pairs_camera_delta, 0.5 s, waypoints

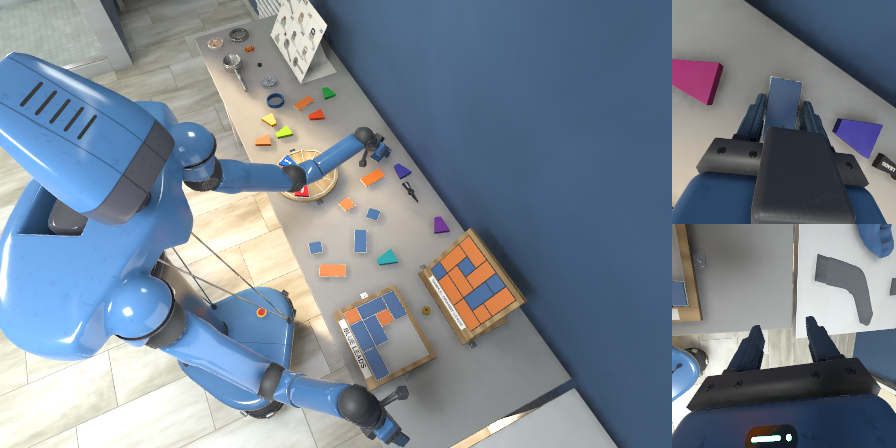R 149 524 1046, 48 59 65, 53 40 -75, 59. L 192 -309 1735, 40 7 92, 74 57 -36, 50. Base. Camera 2178, -2 -51 -86

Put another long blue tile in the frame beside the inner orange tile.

R: position x=+0 y=+0 z=+0 | L: position x=+0 y=-7 z=-16 grip=-14 | base forward=+0 left=+0 turn_left=+0.0
